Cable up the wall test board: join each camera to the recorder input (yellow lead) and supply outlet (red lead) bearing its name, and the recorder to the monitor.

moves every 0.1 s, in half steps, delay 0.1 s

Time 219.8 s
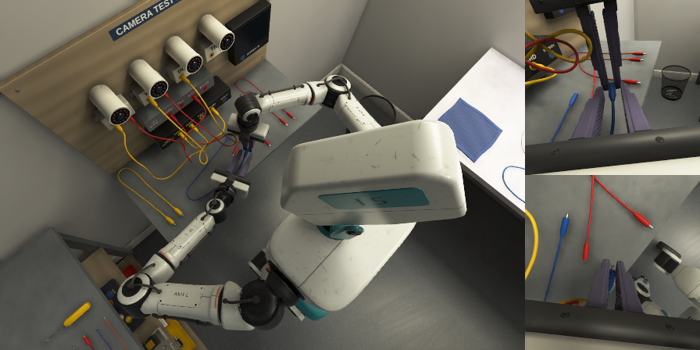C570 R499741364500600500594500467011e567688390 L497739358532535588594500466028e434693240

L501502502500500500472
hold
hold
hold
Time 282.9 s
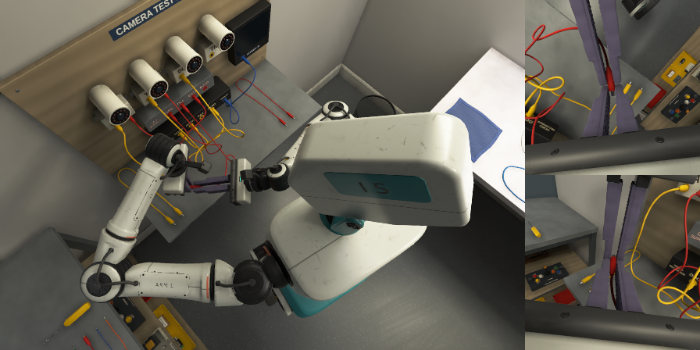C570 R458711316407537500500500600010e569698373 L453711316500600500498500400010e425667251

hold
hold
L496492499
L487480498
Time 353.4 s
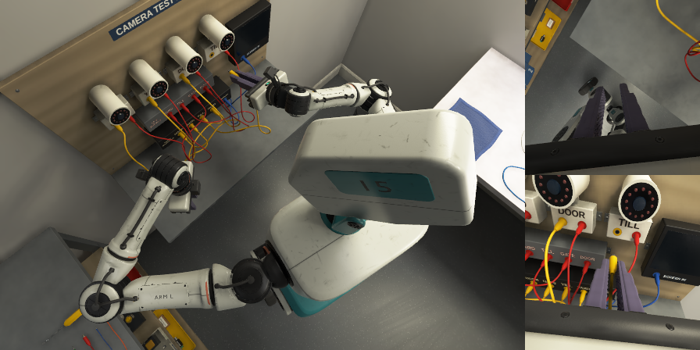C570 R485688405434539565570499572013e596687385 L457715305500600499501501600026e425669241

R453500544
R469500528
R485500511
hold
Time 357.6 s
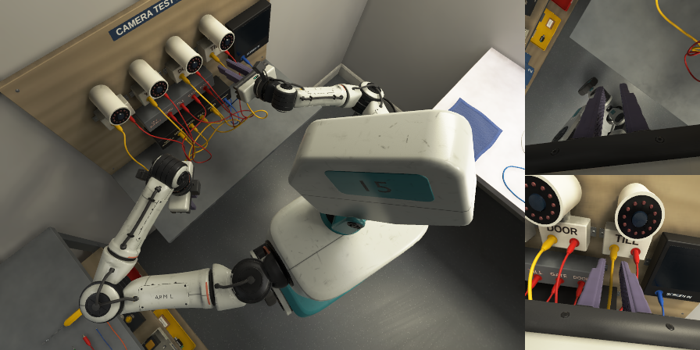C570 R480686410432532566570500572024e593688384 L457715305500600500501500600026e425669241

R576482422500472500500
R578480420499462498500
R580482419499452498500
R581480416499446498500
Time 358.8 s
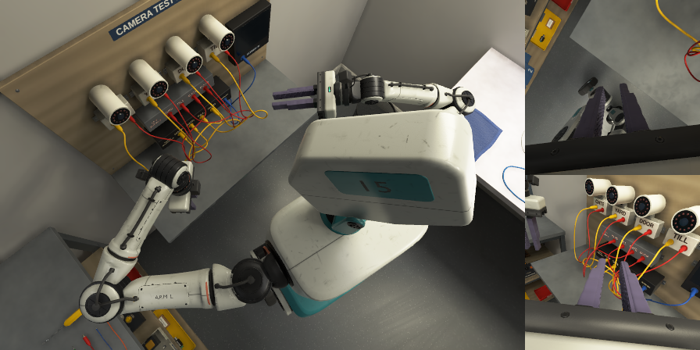C570 R517677372406532507507500600024e653676372 L457715305500600500501500600026e425669241

hold
hold
hold
hold
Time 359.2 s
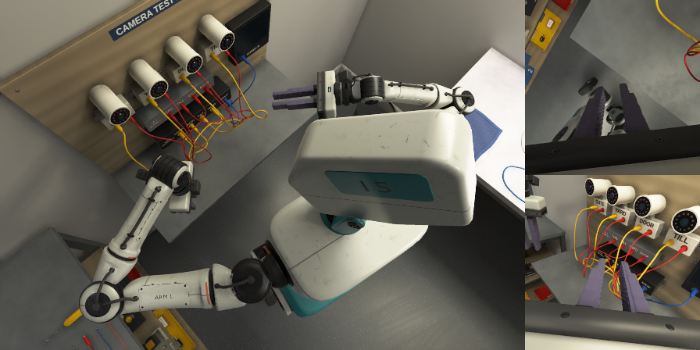C570 R517677372406532507507500600024e653676372 L457715305500600500501500600026e425669241

hold
hold
hold
hold
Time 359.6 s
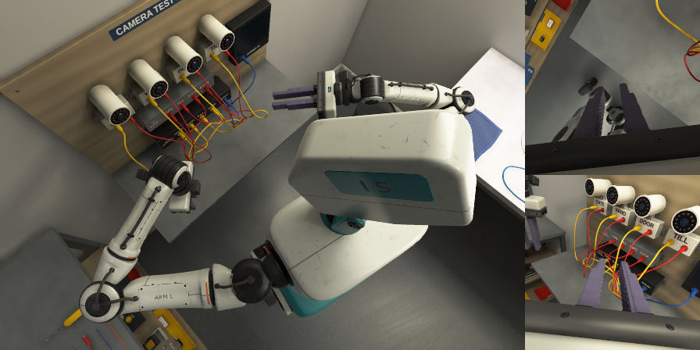C570 R517677372406532507507500600024e653676372 L457715305500600500501500600026e425669241

done
